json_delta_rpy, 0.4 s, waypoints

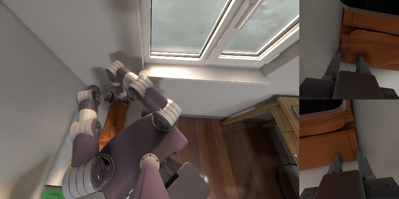R 440 -104 20, -1 0 -100, 71 -70 -1, 38. L 533 -6 19, 0 1 -100, -71 71 0, 38. Base. Camera -6 -39 891, 35 -27 -90, -61 -79 0

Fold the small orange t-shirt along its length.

{"right": {"position": {"x": 0.6, "y": -0.2, "z": -5.1}}, "left": {"position": {"x": 0.0, "y": -0.4, "z": -4.8}}, "base": {"forward": 0.0, "left": 0.1, "turn_left": 0.0}}
